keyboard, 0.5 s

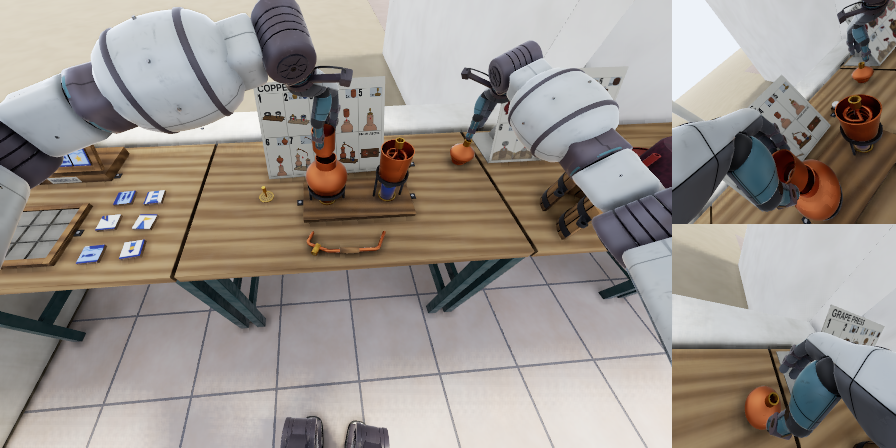R 468 476 738, -1 100 -1, 58 1 82, 73, tips 21 11 153, 34 104 155, 9 105 155. L -30 362 538, -1 100 -1, -26 -1 -97, 52, tips 22 -20 153, 34 -92 154, 9 -93 154. Base. Head 5 55. Camera 624, 0 82 58, 100 0 0

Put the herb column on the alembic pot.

R> d2 f1 w1 L> x15
